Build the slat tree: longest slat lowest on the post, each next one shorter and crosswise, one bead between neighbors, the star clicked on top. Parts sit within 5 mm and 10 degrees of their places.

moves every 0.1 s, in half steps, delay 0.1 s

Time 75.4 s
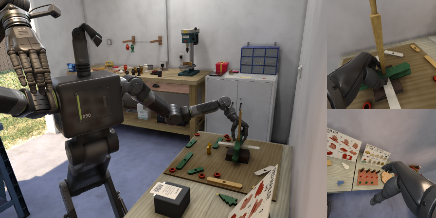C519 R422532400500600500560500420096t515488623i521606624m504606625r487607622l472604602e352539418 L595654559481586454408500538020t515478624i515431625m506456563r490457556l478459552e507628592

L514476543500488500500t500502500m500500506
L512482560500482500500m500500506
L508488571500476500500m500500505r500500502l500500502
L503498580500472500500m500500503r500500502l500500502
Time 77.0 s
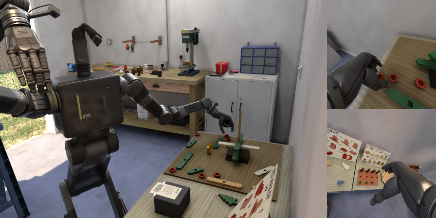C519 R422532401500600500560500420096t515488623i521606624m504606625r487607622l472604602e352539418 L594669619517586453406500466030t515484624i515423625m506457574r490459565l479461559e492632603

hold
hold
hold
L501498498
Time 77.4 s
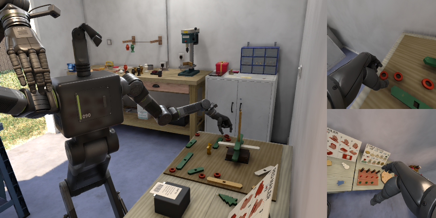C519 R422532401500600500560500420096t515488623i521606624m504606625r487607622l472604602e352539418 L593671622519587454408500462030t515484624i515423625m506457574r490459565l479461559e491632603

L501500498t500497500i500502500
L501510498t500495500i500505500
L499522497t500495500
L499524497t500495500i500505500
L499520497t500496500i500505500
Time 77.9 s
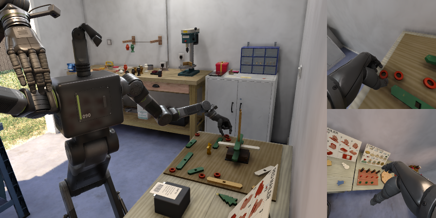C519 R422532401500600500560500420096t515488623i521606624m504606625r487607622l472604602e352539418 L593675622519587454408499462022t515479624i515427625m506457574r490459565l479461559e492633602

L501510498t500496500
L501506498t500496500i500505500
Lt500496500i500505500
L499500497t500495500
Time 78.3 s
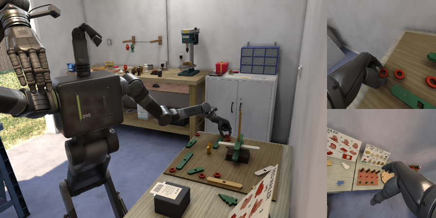C519 R422532401500600500560500420096t515488623i521606624m504606625r487607622l472604602e352539418 L593677622519587454408500462018t515477625i515432625m506457574r490459565l479461559e492633602

Lt500494500i500505500
Lt500495499i500503499
L501496498t500491498i501508498m500500498r500500498l500500498
L501490498t501486496i502512496m500500497r500500497l501500497
L501476496t501489497i502511497m500500497
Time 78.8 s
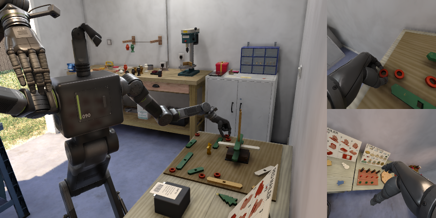C519 R422532401500600500560500420096t515488623i521606624m504606625r487607622l472604602e352539418 L593677622518587454408499462015t515475625i515434625m506457574r490459565l479461559e492633602

L500464496t501494498i501507498m500500497r500500497l501499497
L498452482501498498500t500495499i500505499m500500497r500500497
L497442469500494500500m500500497l500500498
L498430452500492500500m500500497r500499498l500499498
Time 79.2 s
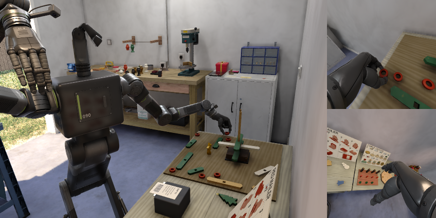C519 R422532401500600500560500420096t515488623i521606624m504606625r487607622l472604602e352539418 L594671621519587454408500461015t515475624i516434625m506456570r490459561l479460555e491633603

L500420442500490500500t501493499i501506499m500500497r500499498
L501414434500490500500t501491498i501508498m500500497l500499498
L500410430502490501500t501490498i502509498r500499498
L499410427502492501500t501489497i502511497m500499498l500499498
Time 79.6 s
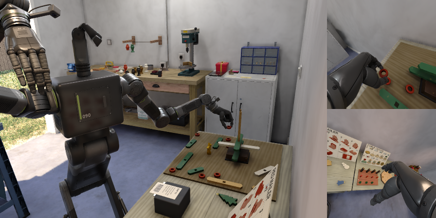C519 R422532401500600500560500420096t515488623i521606624m504606625r487607622l472604602e352539418 L594655610523587456411500455015t515475624i515434625m506456566r490458559l479459553e488636601

L499406427500492500500t501488497i502512497m500499498r499499498
L499406427e530484498
L499406427e535476502
L499406427r500499499
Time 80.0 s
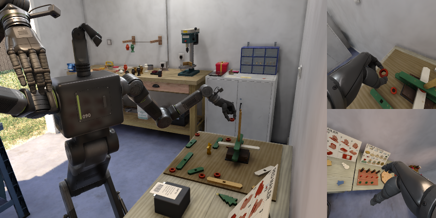C519 R422532401500600500560500420096t515488623i521606624m504606625r487607622l472604602e352539418 L594636596525587458414501450014t515474624i516434625m507455564r490458557l478458551e492634599

L499408427
L499412427497506501500
L499416427498510499500
L498428431500510500500
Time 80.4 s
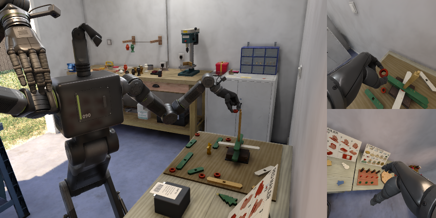C519 R422532401500600500560500420096t515488623i521606624m504606625r487607622l472604602e352539418 L593618581524587457413500451014t515474624i516434625m507455563r490457556l478458551e502628599

L498440435500510500500
L501458439498512499500
L502478441498512499500
L504496448498510499500t501492499i500509498m500499499e511488498
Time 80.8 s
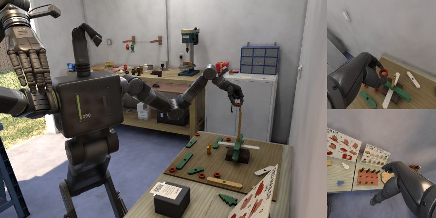C519 R422532400500600500560500420096t515488623i521606624m504606625r487607622l472604602e352539418 L593606567521587455410500457014t515474624i516434625m507455563r490457556l478458551e510621597

L504504459500508500500t501496499i500505498m500499500
L502506477500504500500m500500501r500501501l500501501
L499500491i501505499m500501502r500501502
Lt500494499m500501502l501501502
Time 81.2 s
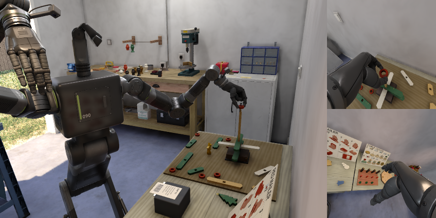C519 R422532400500600500560500420096t515488623i521606624m504606625r487607622l472604602e352539418 L594606559519587454407500462016t516475624i515434625m507455563r490457556l478458551e511619597

hold
hold
L498500499
L498504499
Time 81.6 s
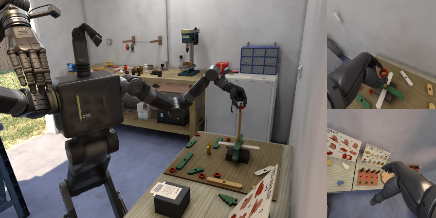C519 R422532400500600500560500420096t515488623i521606624m504606625r487607622l472604602e352539418 L594606559519587454407500462015t516475624i515433625m507456565r490458558l479459553e511620597

L498506499
L498508499
L498508499
L498508499
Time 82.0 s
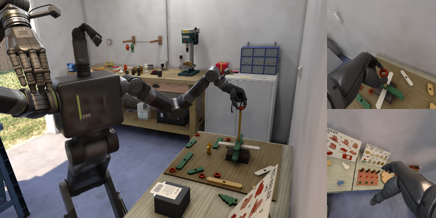C519 R422532400500600500560500420096t515488623i521606624m504606625r487607622l472604602e352539418 L594608559519587454407500462015t516475624i515433625m507456565r490458558l479459553e511621597

L498508499
L498508499
L499506497
L497506497
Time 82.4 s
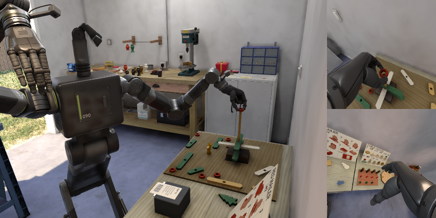C519 R422532400500600500560500420096t515488623i521606624m504606625r487607622l472604602e352539418 L594610559519587454407500462015t516475624i515433625m507456565r490458558l479459553e509622596

L496508499
L498508499
hold
L499500497
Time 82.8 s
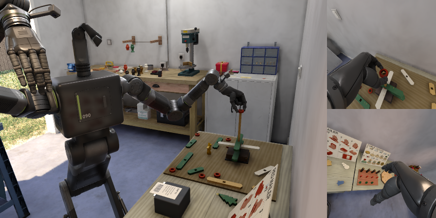C519 R422532400500600500560500420096t515488623i521606624m504606625r487607622l472604602e352539418 L594612559519587454407500462015t516475624i515433625m507456565r490458558l479459553e508623596

hold
hold
L498514499
L498532499
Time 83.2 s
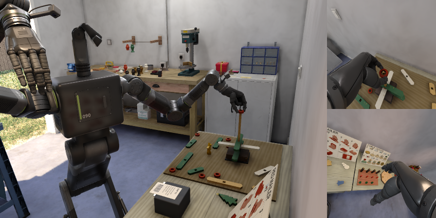C519 R422532400500600500560500420096t515488623i521606624m504606625r487607622l472604602e352539418 L594612559519587454407500462015t515475624i515433625m507456565r490458558l479459553e508623596

L498556499
L498572499
L498588499
L499596497
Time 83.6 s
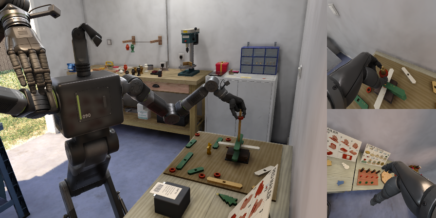C519 R422532400500600500560500420096t515488623i521606624m504606625r487607622l472604602e352539418 L594623559519587454407500462015t515475624i515433625m507456565r490458558l479459553e503629595

L499598497
L498594499e459530496
L498578499
L498560499
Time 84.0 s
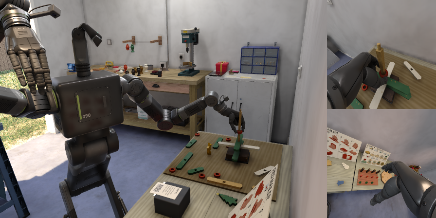C519 R422532400500600500560500420096t515488623i521606624m504606625r487607622l472604602e352539418 L594643559519587454407500462015t515475624i515433625m507456565r490458558l479459553e494637593

L499536497
L499520497
hold
L498500499
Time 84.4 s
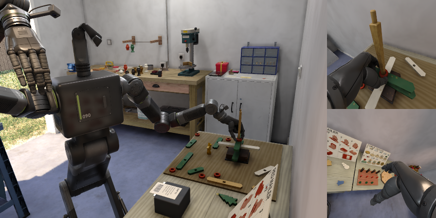C519 R422532400500600500560500420096t515488623i521606624m504606625r487607622l472604602e352539418 L594653559519587454407500462015t515475624i515433625m507456565r490458558l479459553e491639592

Li500507498m500500501
Lt500495499i500506498
Lt500496499i500505499
Lt500499500i501501500
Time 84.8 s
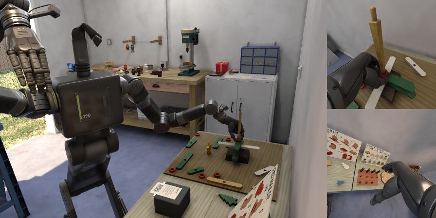C519 R422532400500600500560500420096t515488623i521606624m504606625r487607622l472604602e352539418 L594653559519587454407500462015t515475624i515434625m507456566r490458558l479459553e491639592

L498496499t500501500i501499501m500500499
Li500498500
Lt500502500i500498500
L500494500t500502500i500497500
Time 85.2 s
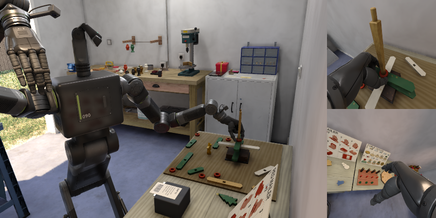C519 R422532400500600500560500420096t515488623i521606624m504606625r487607622l472604602e352539418 L594653559519587454407500462017t515476624i516432626m507456565r490458558l479459553e491639592

L499490502t500506500i500494500m500500502r500500501l500500501
L495482509t500505500i500494500m500501505r500501504l500502503
L490474516500502500500m500500506r500501504l501502503
L487470525500508500500m500500506r500500503l501502503
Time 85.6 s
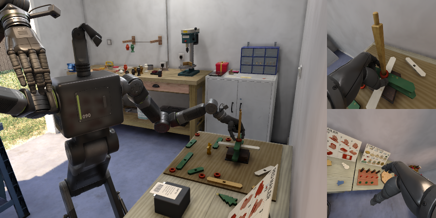C519 R422532400500600500560500420096t515488623i521606624m504606625r487607622l472604602e352539418 L594651560519587454407500462024t515481624i515427626m507456567r490458560l478460554e491639593

L480468531498516499500m500500505r500500502l501501502
L467470533496524499500r500500502l500500502
L455472530494530498500r500500502
L444480524494534498500r500500502l500500501
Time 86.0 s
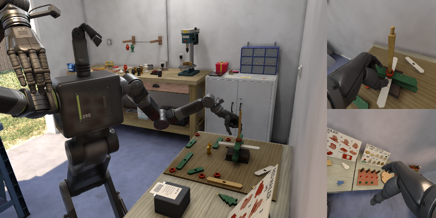C519 R422532400500600500560500420096t515488623i521606624m504606625r487607622l472604602e352539418 L588645567513586450403500475026t515482624i515425626m507457574r490459564l479462558e487636601

L434488518494538500500l500500501
L424498510494540500500r500501501
L418508504491540501500r500501501l500499501
L411520497491538501500
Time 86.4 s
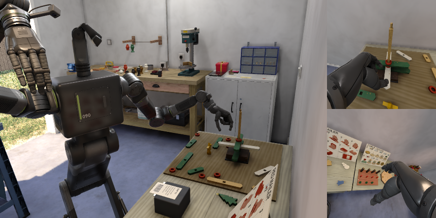C519 R422532401500600500560500420096t515488623i521606624m504606625r487607622l472604602e352539418 L576643570501584445400500498026t515482624i515425626m507457574r490459565l479462559e480636605

L408528490493536502500
L406536483493532502500
L405542476495528502500
L405548467495526502500
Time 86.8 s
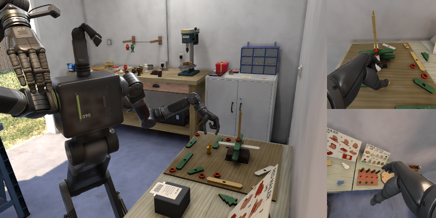C519 R422532401500600500560500420096t515488623i521606624m504606625r487607622l472604602e352539418 L554650568485580442403501526026t515482624i515425626m507457574r490460566l478461559e463640607

L409550462497524503500
L415554458497520503500
L420554456499516502500
L431550456500512500500
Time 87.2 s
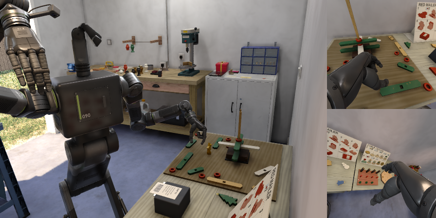C519 R421532401500600500560500420096t515488623i521606624m504606625r487607622l472604602e352539418 L537659562476579443408500539026t515482624i515425626m507457574r490460566l478461559e452642604

L441546457500510500500
L454538462500508500500
L467530469
L483516481e484498498
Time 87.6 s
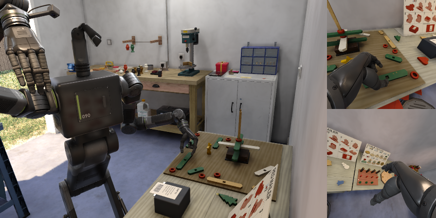C519 R421532400500600500560500420096t515488623i521606624m504606625r487607622l472604602e352539418 L523670552472579445411500546026t515482624i515425626m507457574r490460566l478461559e439644598

hold
hold
hold
hold
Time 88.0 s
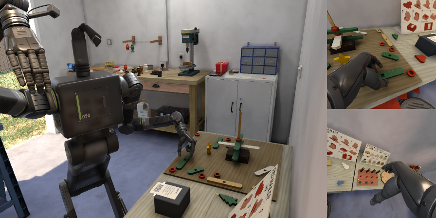C519 R421532400500600500560500420096t515488623i521606624m504606625r487607622l472604602e352539418 L521671551471579445411500546026t515482624i515425626m507457574r490460566l478461559e438643599

hold
L503500499
L504500500
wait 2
L501500498
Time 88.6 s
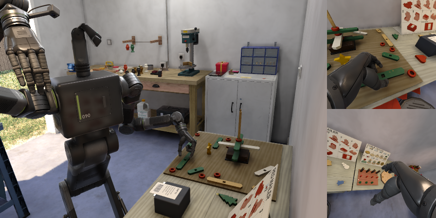C519 R421532400500600500560500420096t515488623i521606624m504606625r487607622l472604602e352539418 L522671551472579445411500546026t515482624i515425626m507457574r490460566l478461559e439643599

L501502498t500497500i500503500
L501512498t500495500i500505500e500492513
L501524498t500495500i500505500e498486523
L501526498t500495500i500505500e498486523
L499522497t500496500i500505500e500488517
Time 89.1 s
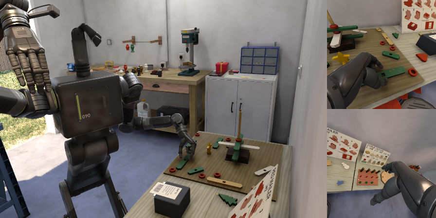C519 R421532400500600500560500420096t515488623i521606624m504606625r487607622l472604602e352539418 L522674551471579445411500546020t515478624i515429626m507457574r490460566l478461559e439642601

L501514498t500496500i500505500e501490515
L500508500t500496500i500506500e501490515
Lt500495500i500506500
Lt500497499i500504499
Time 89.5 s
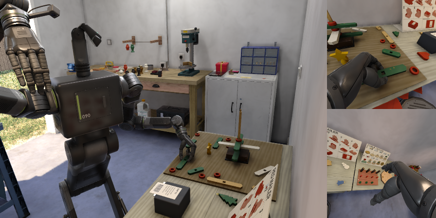C519 R421532400500600500560500420096t515488623i521606624m504606625r487607622l472604602e352539418 L522677551472579445411500546014t516474625i515434626m507457574r490460566l478461559e439640604

Lt500490497i501511496m500500498r500500498l501500498
L501500498t501484495i503517494m500500497r500500497
L501496498t501483495l501500497e501494509
L501488498t501482495m500500497r500500497e504486518
L503478499i502516495m500500497r500500497l501500498e507476532
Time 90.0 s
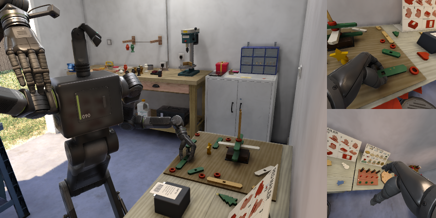C519 R421532400500600500560500420096t515488623i521606624m504606625r487607622l472604602e352539418 L521677551471579445411500546012t515473624i516436625m507456571r490460563l479461557e439639605

L503470499500498500500t501488497i501511497m500500497l500500498e509470540
L508464496500490500500t501493498i500507498m500500497r500500497l500500498e503470537
L515458495500480500500m500500497l500500498e495482519
L522454493500472500500m500500497r500499497l500499498
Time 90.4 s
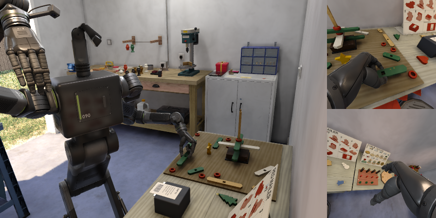C519 R421532401500600500560500420096t515488623i521606624m504606625r487607622l472604602e352539418 L523670551474579444409500542013t515473624i516435625m507456568r490460560l479461554e440634612

L529452491500464500500t501492499m500500497l500499498
L538448490500460500500e499510487
L542446490500460500500e511504498
L547442489500462500500m500499499r499499499l500499499e526512493
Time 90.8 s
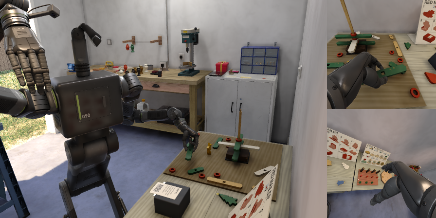C519 R421532400500600500560500420096t515488623i521606624m504606625r487607622l472604602e352539418 L529660549489579439402500518013t515474624i515435625m507456564r490459558l479460552e439634611

L553438490500460500500
L558434492500460500500
L560430492498460499500t501491498i501508498r500499499
L562428495498460499500
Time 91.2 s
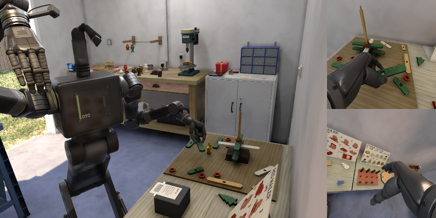C519 R421532401500600500560500420096t515488623i521606624m504606625r487607622l472604602e352539418 L541647548506579439401500490013t515474624i515435625m507455564r490458557l478459552e446639608

L565424498500460500500t501492498
L568420500500460500500
L570420502498460499500t501490498i501509498
L569420504498460499500t501491498i501508498
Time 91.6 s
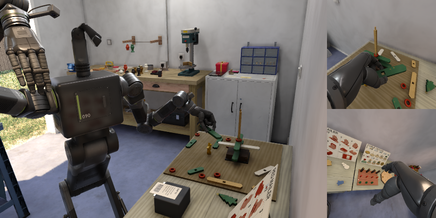C519 R421532400500600500560500420096t515488623i521606624m504606625r487607622l472604602e352539418 L555631548524578442408500462013t515474624i515435625m507455564r490458556l478459551e466644600

L569420508498460499500t500492498
L569422510500462500500e618456481
L569424515500460500500e610446485
L567432516500460500500e597442485
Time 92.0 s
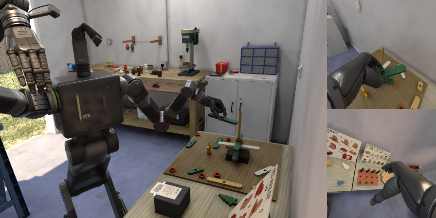C519 R422532400500600500560500420096t515488623i521606624m504606625r487607622l472604602e352539418 L572613551541577452424500435013t515473624i515435625m507455564r490458556l478459551e496636594

L564440517500462500500
L560452518500464500500
L558466517500466500500
L550486516502470501500
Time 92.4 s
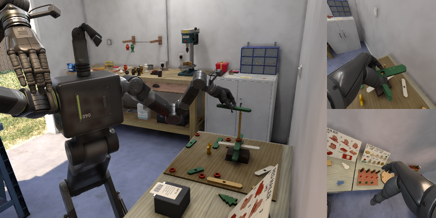C519 R422532400500600500560500420096t515488623i521606624m504606625r487607622l472604602e352539418 L584604554551577463442499419013t515473624i515435625m507455563r490458556l478459551e508627591

L541500515502472501500
L531512514502476501500
L522518510501482503500e510490497
L509512503502490501500
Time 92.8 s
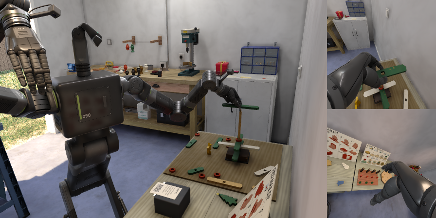C519 R422532400500600500560500420096t515488623i521606624m504606625r487607622l472604602e352539418 L593605558556578474458500409013t515473624i515435625m507455563r490458556l478459551e514622588

hold
hold
hold
hold
hold
